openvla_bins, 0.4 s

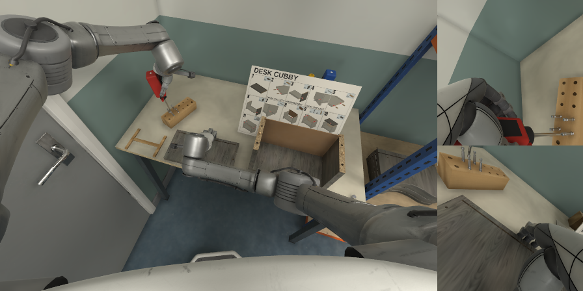R -67 27 899, -1 58 82, 26 -79 56, 104, tips 6 -38 116, 25 137 117, 7 136 118, -12 136 115. L -233 -232 832, -36 59 72, 20 81 -56, 35, tips 14 -24 134, 24 -74 135, 7 -75 135, -12 -76 131. Base. Head -5 56. Camera 1568, 0 -56 -83

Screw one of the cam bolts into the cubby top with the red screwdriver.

128 128 128 128 128 128 255 128 128 128 128 128 128 128 128 128 128 128 128 128 128 128 128 128 128 50 128 128 128 128 128 128 128 128 128 128 128 128 128 128 128 128 128
